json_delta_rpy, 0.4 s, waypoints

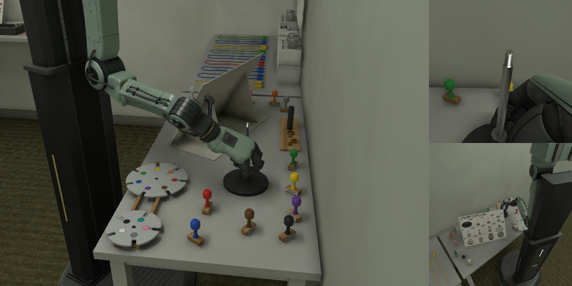R 485 87 76, -2 49 -87, 100 3 0, 29, tips 19 32 148, 31 80 150, 8 81 149, -13 50 74. Base. Camera 956 -896 728, -45 76 -47, 86 51 0

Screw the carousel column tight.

{"arm": {"position": {"x": 2.7, "y": -0.7, "z": 0.0}, "rotation": {"roll": -0.1, "pitch": 0.4, "yaw": 30.2}, "thumb": {"thumb_x": 0.1, "thumb_y": 0.3, "thumb_z": 0.0}, "index": {"index_x": 0.0, "index_y": 0.1, "index_z": 0.0}, "middle": {"middle_x": 0.0, "middle_y": 0.1, "middle_z": 0.0}, "ring": {"ring_x": 0.0, "ring_y": -2.0, "ring_z": 5.0}}}
